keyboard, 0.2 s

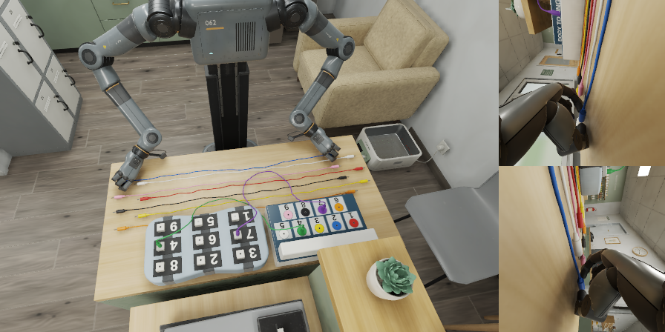R -487 939 521, -75 63 -19, 5 -23 -97, 10, tips 16 28 107, 26 65 109, 6 44 75, -13 40 67. L 391 939 679, 76 64 6, -27 23 93, 9, tips 16 -29 107, 26 -65 109, 6 -44 75, -13 -40 66. Base. Camera 945, 2 84 54, 100 -3 0

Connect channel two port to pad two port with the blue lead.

R> index 1 -1 -1 L> f1 thumb 1 0 1
